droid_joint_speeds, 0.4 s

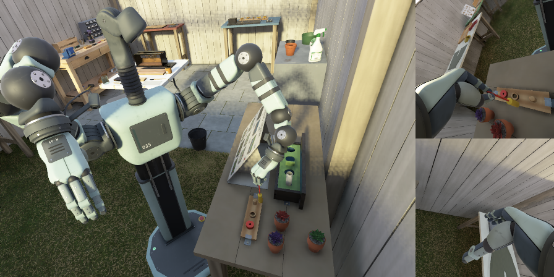R joints 162 26 53 79 77 -34 -43, 498 -212 1395, 0 0 -100, 100 0 0, 81, tips 13 -10 103, 18 89 104, 3 90 105, -11 90 102. L joints 140 29 -8 104 -25 -45 -100, 436 249 1043, -1 -1 -100, 4 100 -1, 0, tips 13 -31 104, 14 -44 106, 6 -37 56, -9 -35 50. Torso joints 824. Base. Camera 857 -151 1693, -71 37 -60, 53 84 -12

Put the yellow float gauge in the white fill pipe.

[0.00, 0.00, 0.00, 0.00, 0.00, 0.00, 0.00, 0.00, 0.000, 0.000, 0.000, 0.000, 0.000, 0.000, 0.000, 0.000, 0.000, 0.000, 0.000, 0.000, 0.40, 0.24, -0.37, -0.21, 0.02, -0.37, 0.13, 1.00, 0.000, 0.000, 0.000, 0.000, 0.000, 0.000, 0.000, 0.000, 0.000, 0.000, 0.000, 0.000, 0.000, 0.000, 0.000, 0.000]
